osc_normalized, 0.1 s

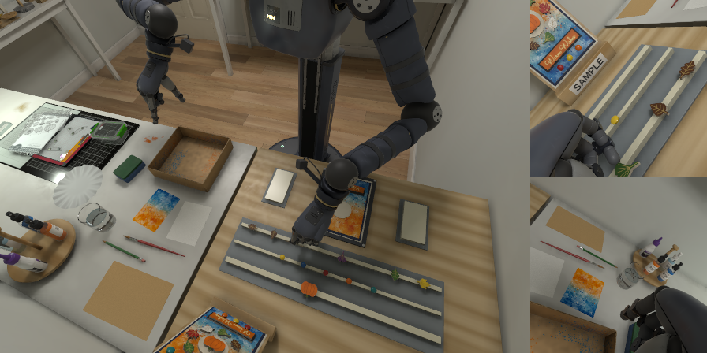R 481 -167 243, 0 0 -100, 100 0 0, 65, tips 15 -8 124, 15 99 126, 6 44 74, -10 40 66, -21 39 59. L 506 325 28, 3 0 -100, -99 11 -3, 8, tips 17 -30 107, 18 -63 108, 6 -43 66, -10 -41 59, -21 -40 53. Base. Camera 726 445 705, -39 -41 -83, -60 79 -11

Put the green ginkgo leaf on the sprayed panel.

[0.000, 0.000, 0.000, 0.000, 0.000, 0.000, -0.35, 0.000, 0.000, 0.000, 0.000, 0.000, 0.000, 0.000, 0.000, 0.000, 0.000, 0.000, 0.000, 0.000, 0.000, 0.000, -0.056, 0.007, -0.001, -0.008, 0.004, -0.223, 1.00, 0.000, 0.000, 0.000, 0.000, 0.000, 0.000, 0.000, 0.000, 0.000, 0.000, 0.000, 0.000, 0.000, 0.000, 0.000, 0.000, 0.000, 0.000]
